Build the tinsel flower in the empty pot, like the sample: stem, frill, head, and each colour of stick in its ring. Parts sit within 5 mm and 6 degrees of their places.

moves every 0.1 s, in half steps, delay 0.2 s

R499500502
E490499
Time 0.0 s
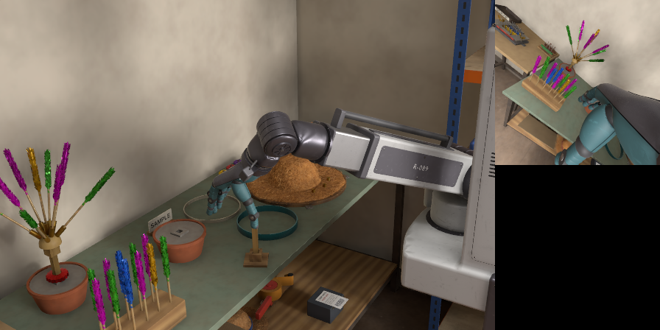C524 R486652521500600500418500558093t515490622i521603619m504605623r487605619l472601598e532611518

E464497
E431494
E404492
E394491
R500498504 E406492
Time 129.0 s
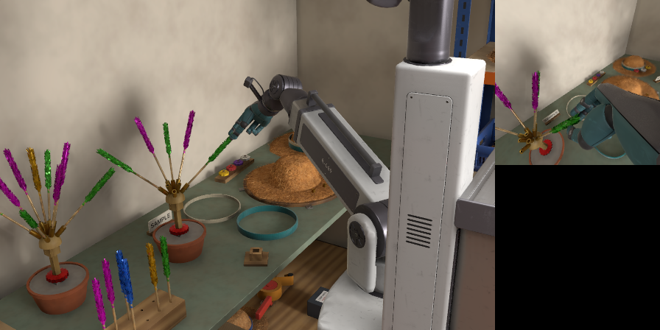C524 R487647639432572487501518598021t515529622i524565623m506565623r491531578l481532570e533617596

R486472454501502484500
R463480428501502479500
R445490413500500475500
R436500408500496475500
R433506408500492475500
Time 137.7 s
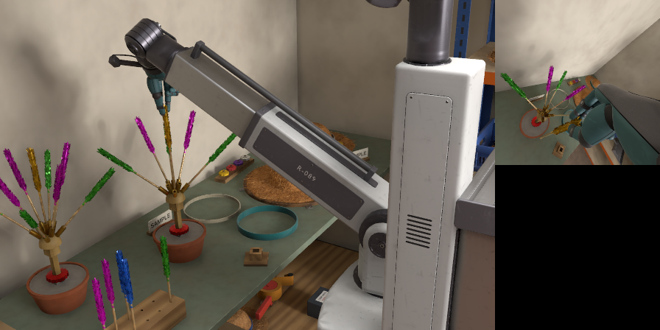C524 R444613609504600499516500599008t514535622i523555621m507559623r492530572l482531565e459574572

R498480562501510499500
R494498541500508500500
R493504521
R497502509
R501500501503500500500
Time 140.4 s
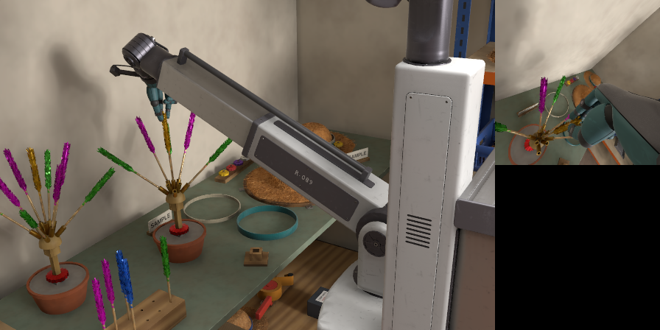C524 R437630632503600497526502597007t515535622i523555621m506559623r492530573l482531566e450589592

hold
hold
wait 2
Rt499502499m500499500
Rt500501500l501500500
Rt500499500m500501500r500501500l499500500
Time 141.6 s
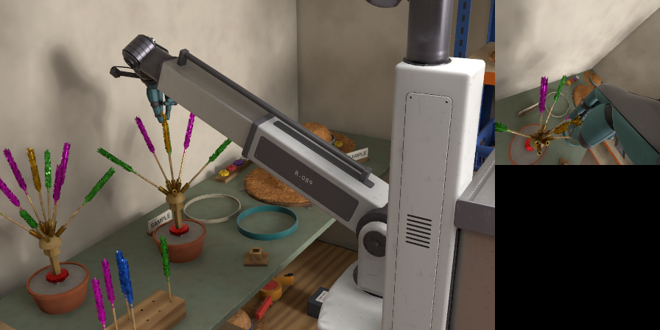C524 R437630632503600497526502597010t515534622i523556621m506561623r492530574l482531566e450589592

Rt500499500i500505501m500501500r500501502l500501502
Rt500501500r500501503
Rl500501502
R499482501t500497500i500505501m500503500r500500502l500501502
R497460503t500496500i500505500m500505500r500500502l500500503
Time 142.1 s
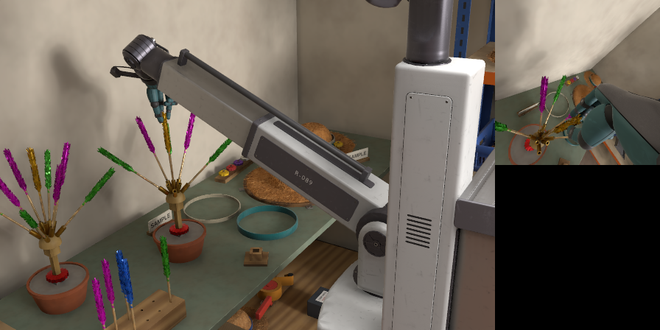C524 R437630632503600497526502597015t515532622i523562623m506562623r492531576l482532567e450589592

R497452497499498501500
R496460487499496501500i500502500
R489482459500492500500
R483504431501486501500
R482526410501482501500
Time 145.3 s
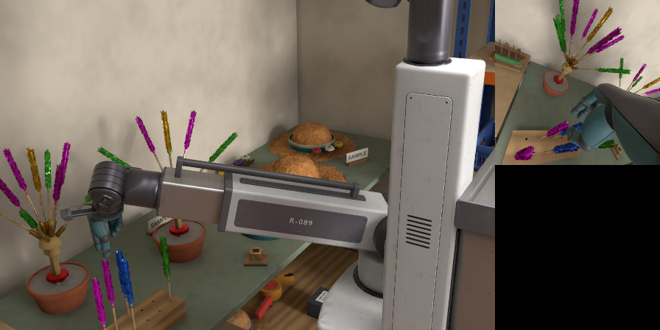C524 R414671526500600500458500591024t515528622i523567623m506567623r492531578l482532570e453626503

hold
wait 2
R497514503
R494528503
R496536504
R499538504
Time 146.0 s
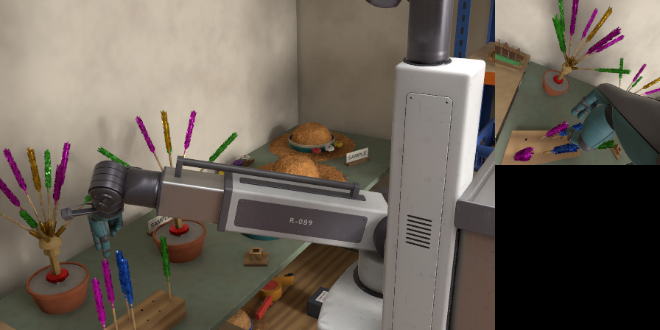C524 R413674526500600500458500591024t515528622i523567623m506567623r492531578l482532570e453628503

R499534504
R500526503
R500514503
hold
hold
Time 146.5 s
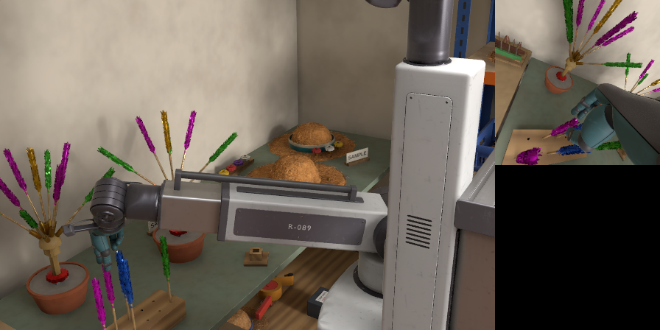C524 R413681526500600500458500591024t515528622i523567623m506567623r492531578l482532570e453635503

Rt500502500i500495499m500497500
Rt500506500i500492499m500494500
hold
Rt500505500m500494500
Rt500504500i500497500m500494500
Rt500504500i500496499m500494500
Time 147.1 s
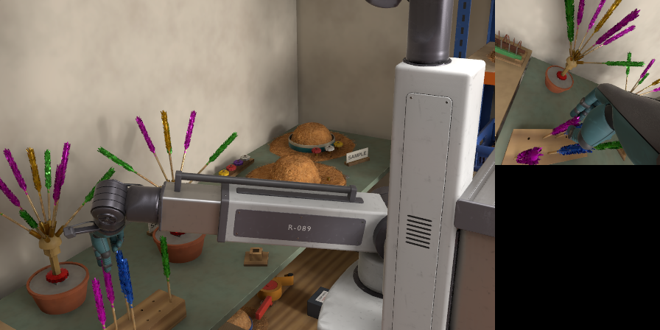C524 R413681526500600500458500591012t515533622i523559622m506562623r492531578l482532570e453635503

Rt500499500i500496499m500494500
Rt501503499i500499500m500498499
Rt501508497i500499500m500497498r500500498l501500499
Rt501513496i499498500r500499496l502499496
Rt501509497
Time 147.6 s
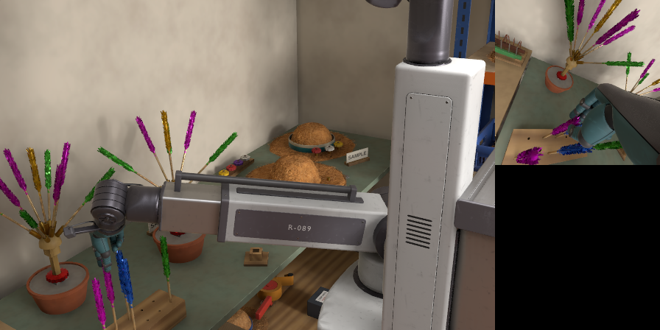C524 R413681526500600500458500591008t515534622i524557622m506556624r492531578l482532570e453635503

Ri499496499m500496498r500499496l502499496
Rr500499496l501499496
Rr500499496
Rt500508497r500499496l501500497
R500496503r500499496
R499478501
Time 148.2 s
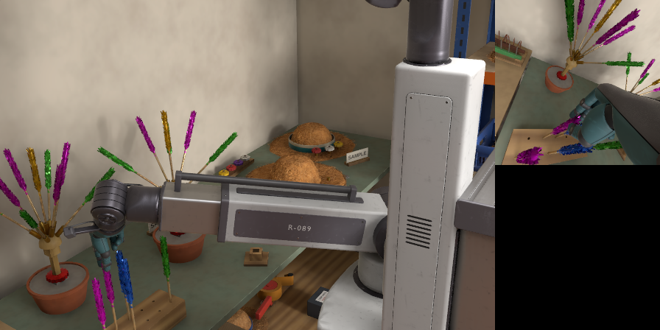C524 R413681526500600500458500591006t515536622i524558622m506556623r492530572l483530563e453635503

R499458501r500499496l500501498
R501438501
R500430503
R500438503
R500456503t501509497m500495498r500501498
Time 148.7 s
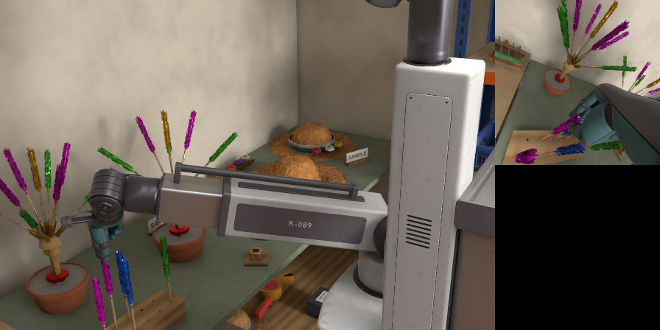C524 R413669526500600500458500591006t515536622i524558622m506557623r492528567l483531559e452625503

R500478503t501508497m500496498
hold
Rr499500498
Rt500508498
R500496506499500501500t500507498
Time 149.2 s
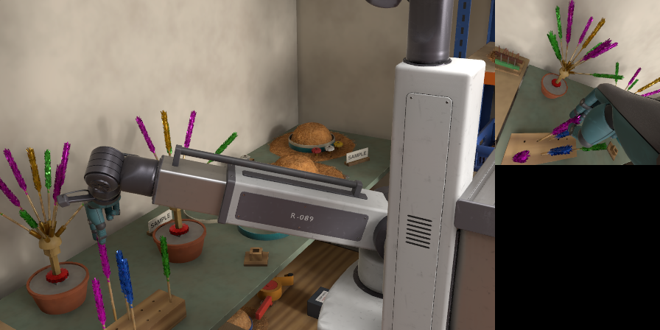C524 R413664526500600500458500591006t515536622i524558622m507556623r492529567l483531559e452620503

R503476514499502504500t500506498i500498499m500497499r500501499l501500502
R508456530500506508500t500505498m500498499r500501501l501500503
R518442556502514518500l500500504
R528440580503520525500r500500501
R540446594503522525500r500500501l500500503
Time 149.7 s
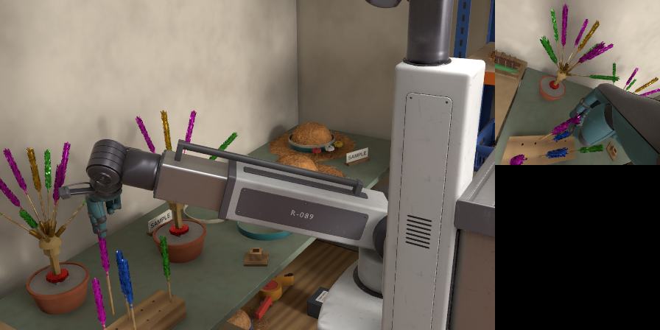C524 R414657530495600500460498592007t515536622i524558622m507557623r492530568l483531560e456615507

R545452597503522523500t500504499i499498500
R553456595503522520500r499500501l501500502
R560460594502522516500l501500502
R567462589502520510500t500504499r500500501
R572464584503518506500l501501502
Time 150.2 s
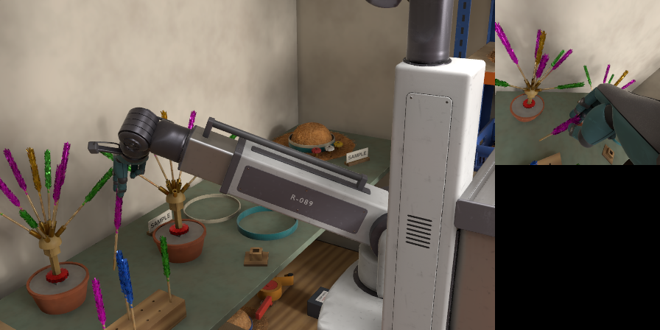C524 R425644554475597505480490598007t515536622i524558622m507557623r492530571l483531563e470608523

R578464581503518503500m499498500
R581462578501518501500
R580462575501516499500
R580462575501516499500
R579462576501518501500
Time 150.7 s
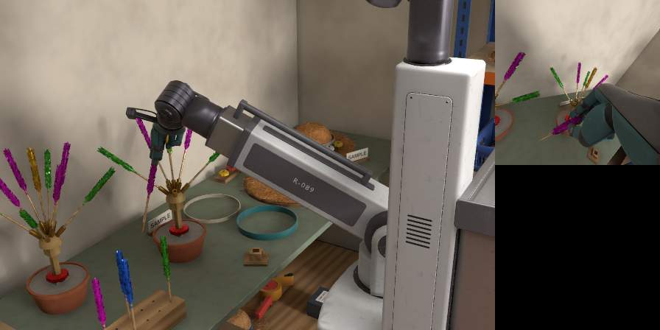C524 R445634574472595510497489599007t515535622i524558622m506557623r492530572l483531564e485602536

R578462578500518503500
R576462579501518504500
R572462581502520507500
R562468580502520510500
R549474578502520510500
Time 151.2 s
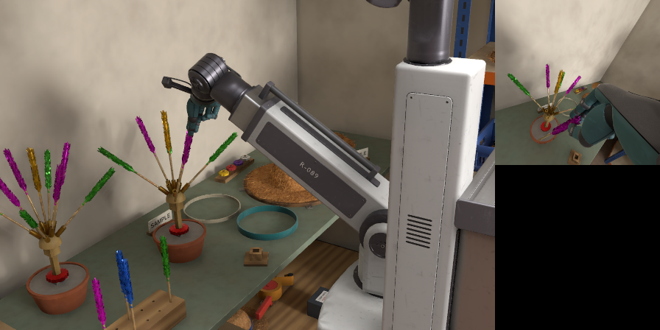C524 R467623596470594515514488598007t515535622i524558622m506557623r492530572l483531564e499594550

R526488562502516510500r499500500l500500502
R506498542502512507500
R496504521
hold
hold
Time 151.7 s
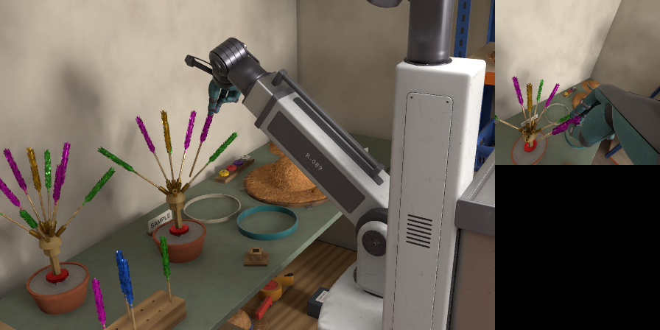C524 R474619609465592520527489596007t515535622i524558622m506557623r491530573l482531565e503592560

hold
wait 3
R497502503
hold
hold
hold
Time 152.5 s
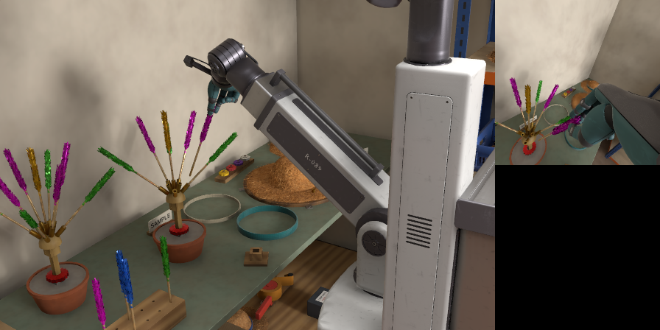C524 R474620610466592520527489596007t515535622i524558622m506557623r491530573l482531565e502593560

R483512517
R467524532
R461530537
R465528533
R476526522
R485524513
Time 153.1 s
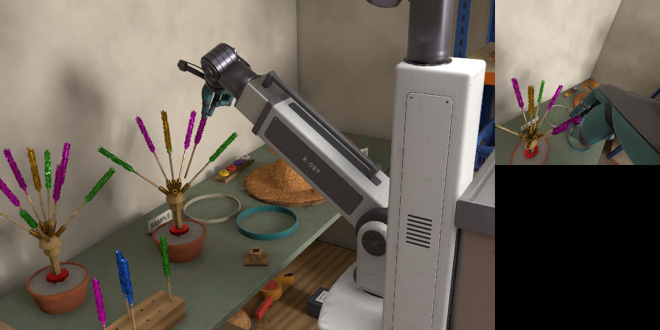C524 R468624615466592520527489596007t515535622i524558622m506557623r491530573l482531565e496596565

R489528509
R489532509
R486536509
R486538509
R492524506
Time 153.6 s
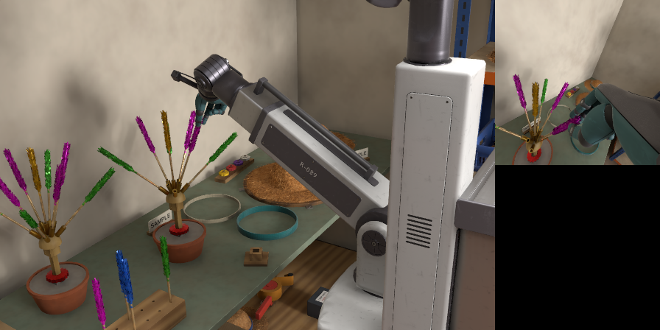C524 R464632618466592520527489596007t515535622i524558622m506557623r491530573l482531565e493603567

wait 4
Rt500502500i500499500
Rt500501500i500499500m500499500r500500499l501500500
Rt500499500i500501500m500501500r500500501l499500500
Rr499500500l500500501
Rt500499500i500502501m500502500r500500499l500500501
Rt500499500m500502500r500500499l501500500
Rt500497500i500503501m500504500
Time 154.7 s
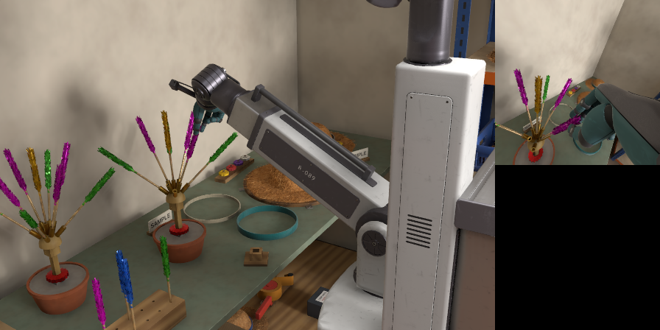C524 R462636619466592520527489596010t514534622i524560622m506558624r491530573l481531566e493605567

Rm500504500r500500501l500500501
Rt501499500m500504500r500501503l500501502
hold
R503492500t501499499i500502500m500502499r500501503l501501502
R510472496t500496499i500505500m500504499l501501503
R514458491t500496500
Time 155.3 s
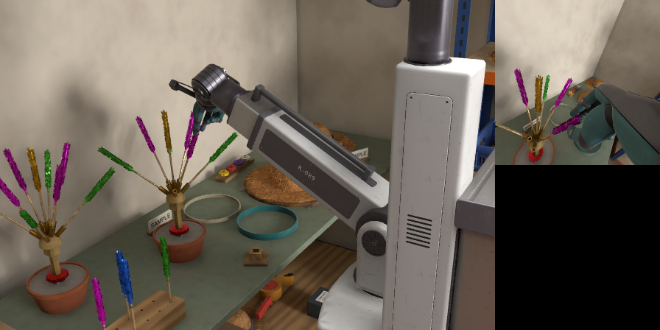C524 R462636619466592520527489596016t515532622i524562623m506563623r491531576l481531567e493605567

R511458486i500503500r500500501
R499472469499498499500l500500502
R482492444497494494500
R469510423497492492500
R459524413497490489500
